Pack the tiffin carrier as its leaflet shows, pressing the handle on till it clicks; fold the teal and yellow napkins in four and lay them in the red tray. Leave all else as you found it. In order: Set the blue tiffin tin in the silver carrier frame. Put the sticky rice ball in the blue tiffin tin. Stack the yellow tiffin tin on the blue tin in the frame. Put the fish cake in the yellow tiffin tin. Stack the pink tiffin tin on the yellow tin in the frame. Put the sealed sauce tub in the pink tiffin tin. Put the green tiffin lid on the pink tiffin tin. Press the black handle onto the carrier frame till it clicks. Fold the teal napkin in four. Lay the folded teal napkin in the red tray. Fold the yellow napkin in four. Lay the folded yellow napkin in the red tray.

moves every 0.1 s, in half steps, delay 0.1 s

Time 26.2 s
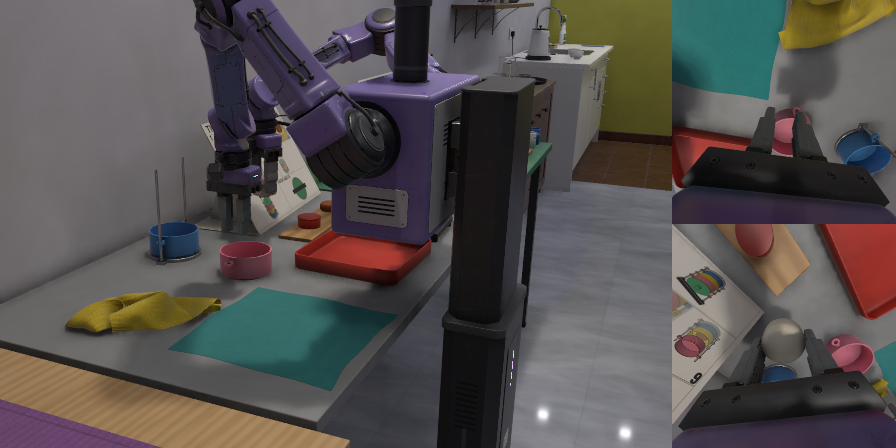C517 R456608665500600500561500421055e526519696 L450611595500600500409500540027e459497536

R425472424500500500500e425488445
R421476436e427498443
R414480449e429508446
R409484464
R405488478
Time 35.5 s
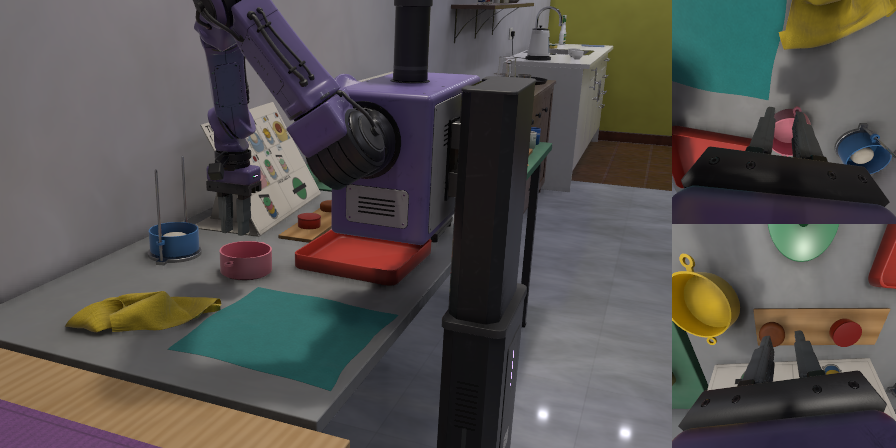C517 R504614724499600499478499402031e583575700 L450611595500600500409500540027e459498536

R568528582501526496497e516530479
R557540566500522498500
R540554548502516498500
R523566527
R512568512500504498500e504514491
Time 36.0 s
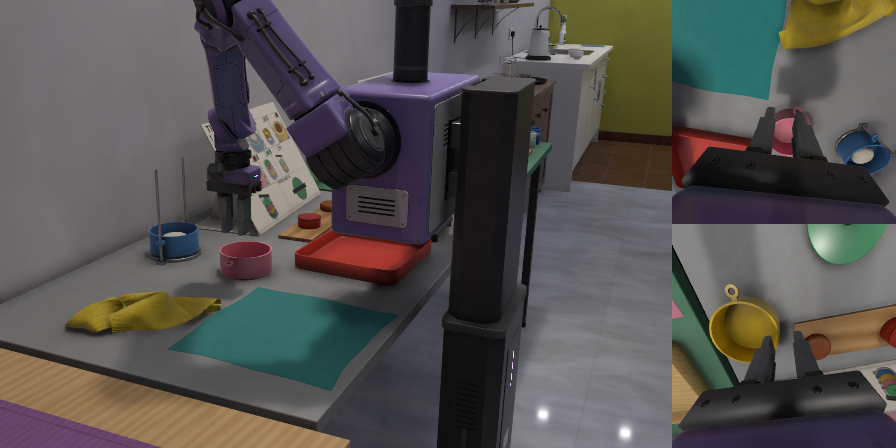C517 R517623739499600499462499408028e587582695 L450611595500600500409500540027e459498536

R504560503e505506495
R500546500
R500530500502500500500
hold
hold
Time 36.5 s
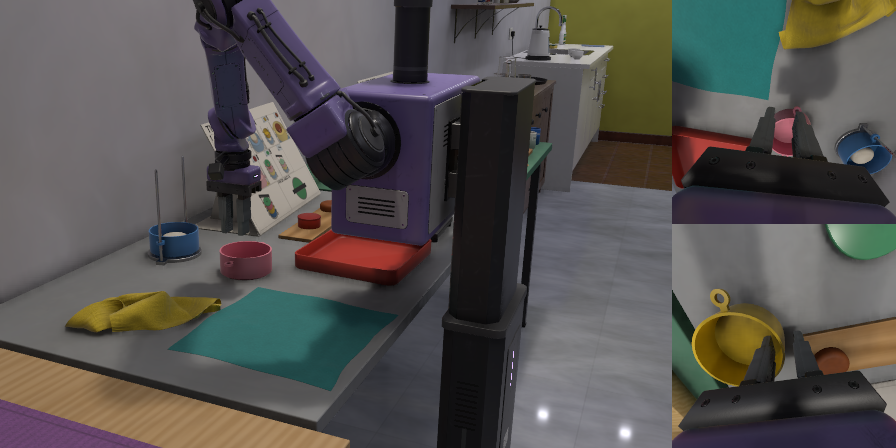C517 R517634740500600500461500408028e587585694 L450611595500600500409500540027e459498536

hold
R500500500500500500472
hold
hold
hold
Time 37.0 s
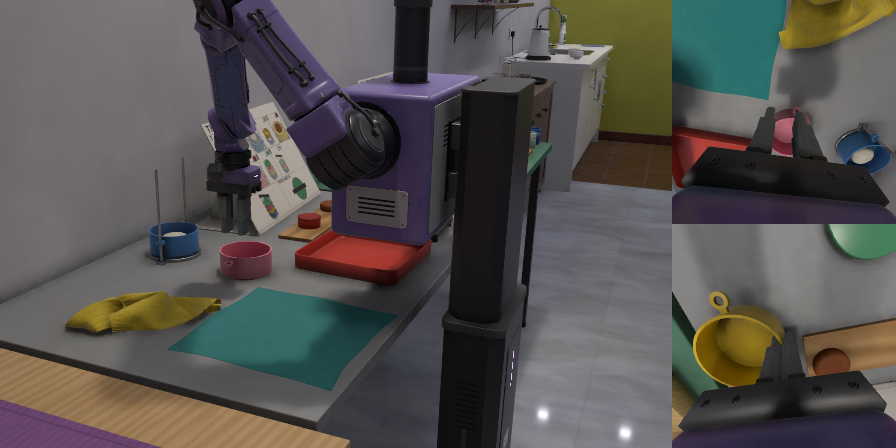C517 R517635740500600500461500408004e587585693 L450611595500600500409500540027e459498536

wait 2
R500488500
R500474500
R500454500
R499440496500498500500e500478510
R489432482500490500500e500476510
